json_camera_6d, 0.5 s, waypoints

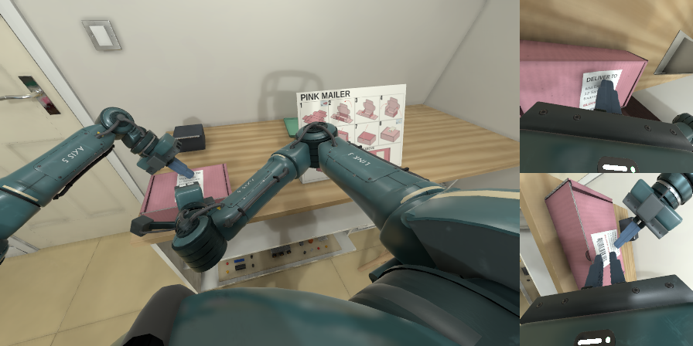R -178 59 439, -44 -21 87, -11 -95 -29, 13. L -216 2 527, 57 55 61, 79 -56 -23, 0. Base. Head -25 42. Camera 1242, 0 -74 -67
{"right": {"position": [-0.178, 0.059, 0.439], "rotation": [-0.893, 0.222, -0.391, -0.112, -0.952, -0.286], "gripper": 0.013}, "left": {"position": [-0.216, 0.002, 0.527], "rotation": [-0.214, -0.613, 0.760, 0.793, -0.563, -0.231], "gripper": 0.000}, "base": [0.000, 0.000, 0.000], "head": [-0.437, 0.732]}

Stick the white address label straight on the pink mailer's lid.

{"right": {"position": [-0.146, 0.061, 0.410], "rotation": [-0.825, 0.176, -0.537, -0.154, -0.984, -0.086], "gripper": 0.013}, "left": {"position": [-0.207, 0.020, 0.496], "rotation": [-0.215, -0.607, 0.765, 0.797, -0.562, -0.223], "gripper": 0.000}, "base": [0.000, 0.000, 0.000], "head": [-0.436, 0.732]}
